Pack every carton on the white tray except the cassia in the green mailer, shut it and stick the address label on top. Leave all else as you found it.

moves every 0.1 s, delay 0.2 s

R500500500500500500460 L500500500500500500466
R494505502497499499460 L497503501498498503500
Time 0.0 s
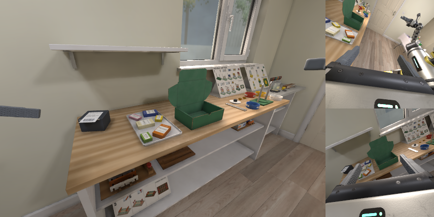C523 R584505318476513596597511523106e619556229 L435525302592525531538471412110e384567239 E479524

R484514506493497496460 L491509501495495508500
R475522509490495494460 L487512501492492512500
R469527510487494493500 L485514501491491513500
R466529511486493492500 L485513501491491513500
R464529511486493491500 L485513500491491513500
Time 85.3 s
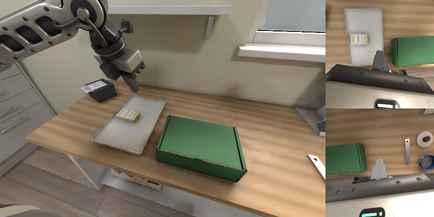C538 R585549297506593537599500484000e625526227 L478548337520593532584501446000e399522307 E520539

L475506511510515504500
L474507513510515504500
L472507514511515504500
L470507515511515504500
L468507516511514504540
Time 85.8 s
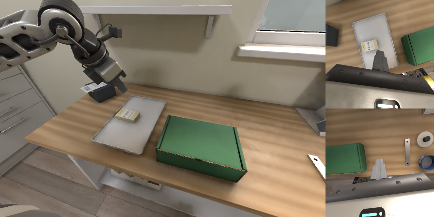C538 R585549297506593537599500484000e625526227 L462552345524586544564520426000e386528294 E520539

L466507518511514504540
L464508520511514504530
L462508521512514504500
L461508522512514504500
L460508523512514504500e492504476
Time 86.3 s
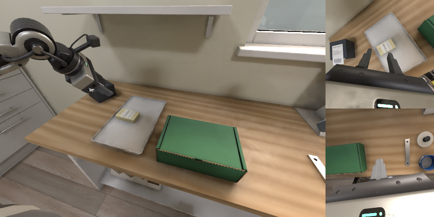C538 R585549297506593537599500484000e625526227 L443557355531578555541541418045e377531275 E520539

L460508524513514504500e494504481
L459508525513513504500e497503487
L459508525513513505500e499503493
Re500500501 L460509524513513505500e500504498
L462509524514512505500
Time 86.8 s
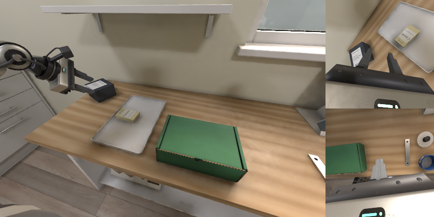C538 R585548297506593537599500484000e625526227 L421560368541567562516562423045e375532266 E520539

L464509523514512506500
L467511521513512507500
L471510519514512507500
L475510517514512507500
L479510514514511507500
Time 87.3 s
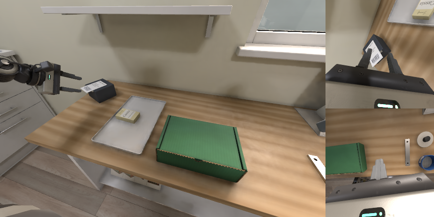C538 R585549297506593537599500484000e625527227 L403566379549556567495578438045e376534271 E520539

L483510512513511508500
L487509509512510507500
L491508507510509506500
L494505504506505504500
hold
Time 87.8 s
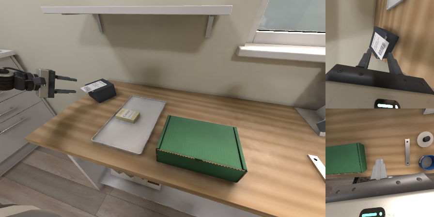C538 R585548297506593537599500484000e625527227 L393571386556546569475589461045e378533279 E520539

hold
hold
L506503508497500503511
L512506516494500506500
L513508517494500505500
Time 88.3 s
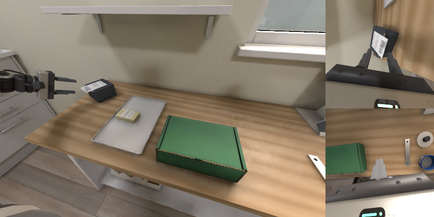C538 R585548297506593537599500484000e625527227 L393573388556547568470588463056e379533282 E520539

L510509514497500503500
L508509511
L508508510
L505505506
L502502502499500500500
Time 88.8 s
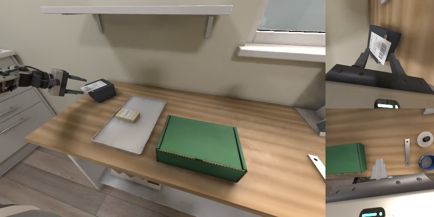C538 R585548297506593537599500484000e625527227 L399577395554554565465584459056e384532291 E520539

hold
L500500500500500500460
L500500500500500500460
L500499500500500500460
L503499503501500500500
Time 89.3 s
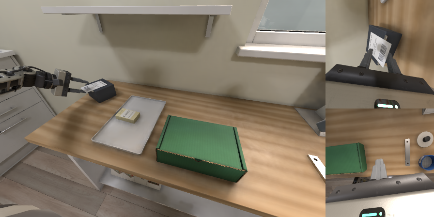C538 R585548297506593537599500484000e625527227 L399578395554555564465584458016e384532291 E520539

hold
hold
L500501500
L499497499
L497491497
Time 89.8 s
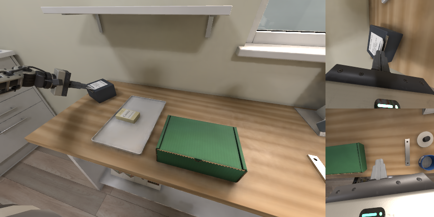C538 R585549297506593537599500484000e625527227 L400577396554554565465584459000e384532291 E520539

L496485495
L496483495
L495482495
L494479493
L493474490
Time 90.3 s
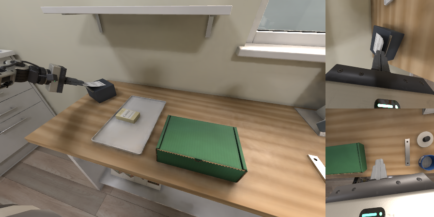C538 R585548297506593537599500484000e625527227 L397568393554554565465584458000e382531288 E520539

L491472489
L492474490
L494479492
L496488495
hold
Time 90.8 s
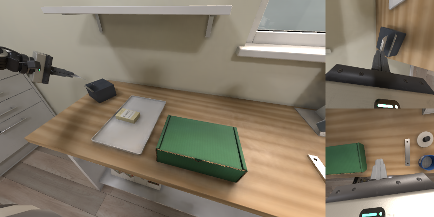C538 R585548297506593537599500484000e625527227 L394556388554554565465584458000e380531283 E520539

hold
hold
L513500495499504500500
L527500489499509500500
L539500484499513500500
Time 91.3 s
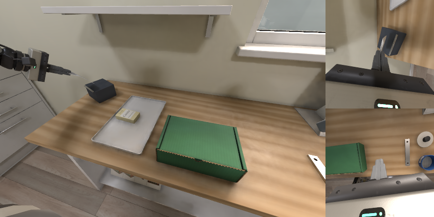C538 R585548297506593537599500484000e625527227 L397555386556555562463584459000e380532282 E520539

L546500480498516500500
L549500479498517499500
L550500478498517499500
L550500478498516499500
L550499478498516499500
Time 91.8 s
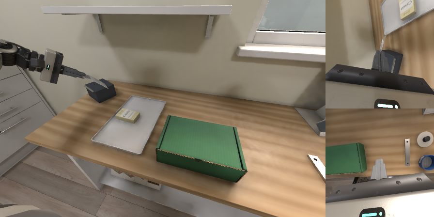C538 R585548297506593537599500484000e625527227 L420555377571556543454583468000e379532281 E520539

L550499478499516499500
L549500477499515499500
L548500477499514499500
L548499477499514499500
L548499477500513499500
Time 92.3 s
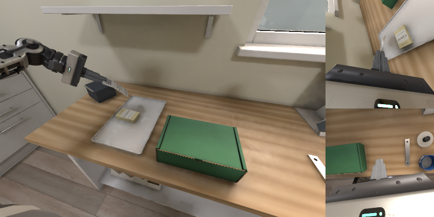C538 R585548297506593537599500484000e625527227 L447555364581556520448583481000e381531285 E520539

L548500476500512499500
L547500475500512499500
L546500476500512499500
L546500476500511499500
L546500475500510499500
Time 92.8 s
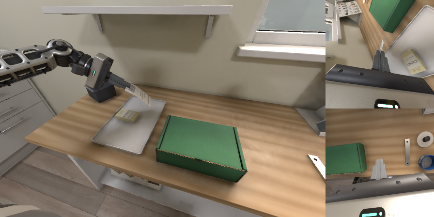C538 R585548297506593537599500484000e625527227 L476555350584554499446584494000e385530292 E520539

L545500474501509500500e515485517
L545500473501508500500e516476517
L544500473502508499500e518481518
L543502472501508499500e520488519
L543502471501507500500
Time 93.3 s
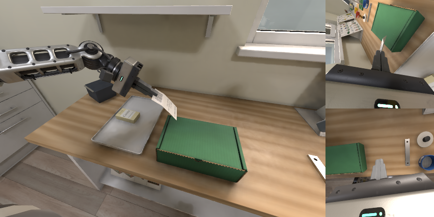C538 R585549297506593537599500484000e625527227 L501555335583554486446584505000e394522303 E520539

R498501501500499500500 L543501471502506500500
R488505505500494500500 L541502471502506500500
R476511509500489500500 L538504473502505499500
R466514513500485500500 L529512480501503499500
R462516515500482500500e493503526 L518520487501502500500e516500510
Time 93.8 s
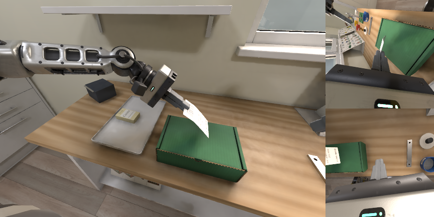C538 R580551299503593537600500493000e624527231 L522556321581555479447584513000e408517313 E520539

R461517515500481500500 L505523495e507504505
R462516514500481500500 L496521500e498509501
R461516514500481500500 L491519502e494512499
R462517515500481500500 L491518502e492511498
R462517514500482501500 L492517502e494509498
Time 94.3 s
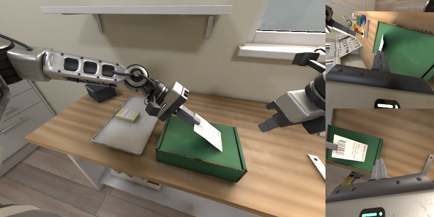C538 R558560307490593536596500528000e619530246 L525568318581555478447584515000e411521316 E520539

R462517514500482501500 L493516502
R464519513501483500500 L495514502
R469522511501486500500 L496512502
R481524507500492501500 L498507501
R493524502500497501500
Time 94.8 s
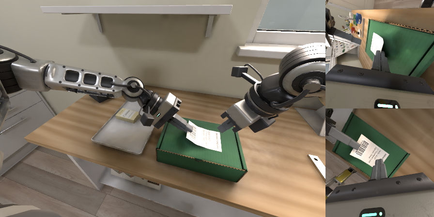C538 R538572315479593530582500558000e610536260 L521576318581555477447584515000e409525316 E520539

R500521500
R501517500 L500499500500500500512
R501510500
hold
hold
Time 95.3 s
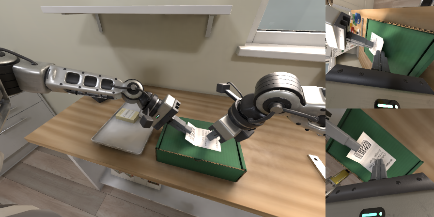C538 R537579316477592531581500559000e609541260 L521576319581554478448584515012e409526316 E520539

L498500500
R500504500499500499500 L494498502
L490495504
L488494504
L487494504500500501500
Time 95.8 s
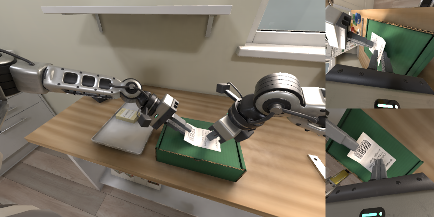C538 R537579316478593531581500559000e609541260 L519575319581555478447584515012e407526314 E520539

L486493504500500503500
L486493504501500505500
L491496503
L497499501
hold
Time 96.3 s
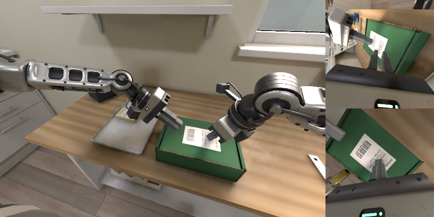C538 R537579316478593531581500559000e609541260 L512572321578559478443581516012e402524311 E520539

hold
R499494500 L494490502
R496486501 L485480505500500500540
R486485504 L474474508500500501540e482492483
R477493506 L466473510501500502540e479494479
R479503506 L460477512501501503540
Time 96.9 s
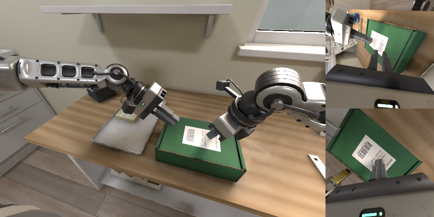C538 R536576316478593530581500559000e607539263 L507566322578559478443581516012e397522306 E520539

R488510504 L457482512501501504540
R495513501 L457485512501500505540
R498513500 L460487512501500505540
R500508500 L468489510501500504513
R500503500 L478493507
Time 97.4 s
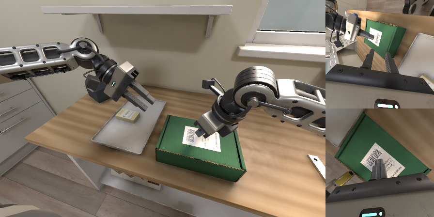C538 R528579318478593530581500559000e602541267 L485555329574565480438576517056e387524295 E520539

R499494500 L489497504
R496486501 L497500501500501501500
R486485504
R478493506 L500500500
R480503506
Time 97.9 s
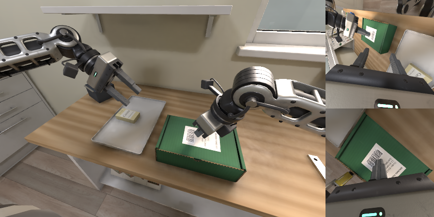C538 R526576318478593530581500559000e600539270 L477552331571567480436574518060e386525293 E520539

R487509504
R494513501
R498513500
R500509500
hold
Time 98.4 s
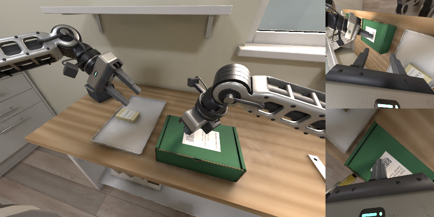C538 R519579320478593530581500559000e595541273 L477552331571567480436574518060e386525293 E520539

hold
hold
R501491500
R501477500500500500540
R505463497500500500540
R511458492500500500540
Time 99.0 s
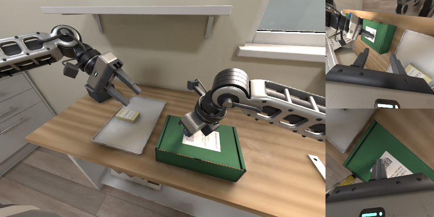C538 R519577320478593530581500559000e595538273 L477553331571567479436574518060e386525293 E520539

R523464484500500500531
R533473477
R538478474
R539481473e531490466
R537482473e529493465
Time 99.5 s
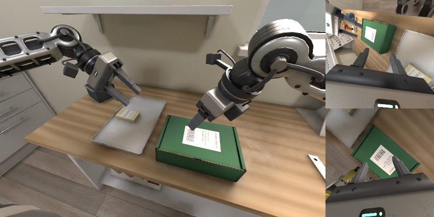C538 R532557311478593531581500559070e606530264 L477552331571567479436574518060e386525293 E520539

R534483475e524497467
R527488481e517497473
R518492488
R509496494
hold
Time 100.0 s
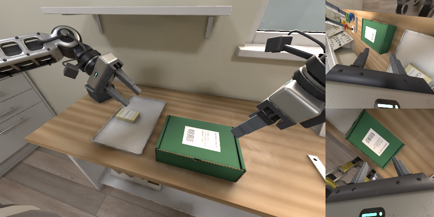C538 R548549299478593531581500559070e617528249 L477552331571567480436574518060e386525293 E520539

hold
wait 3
R499500500
hold
hold
hold
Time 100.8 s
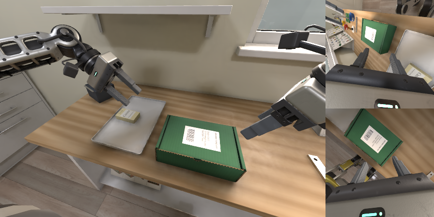C538 R549549299478593530581500559070e617528248 L477552331571567480436574518060e386525293 E520539

hold
hold
hold
hold
hold
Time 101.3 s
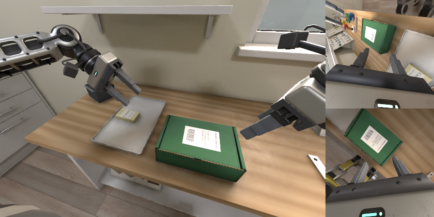C538 R549549299478593530581500559070e617528248 L477552331571567480436574518060e386525293 E520539

hold
hold
hold
hold
hold
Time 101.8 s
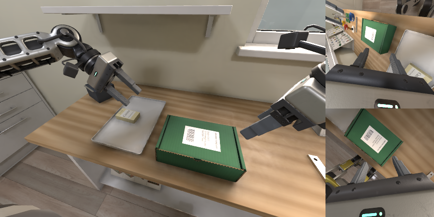C538 R549549299478593530581500559070e617528248 L477552331571567480436574518060e386525293 E520539

done
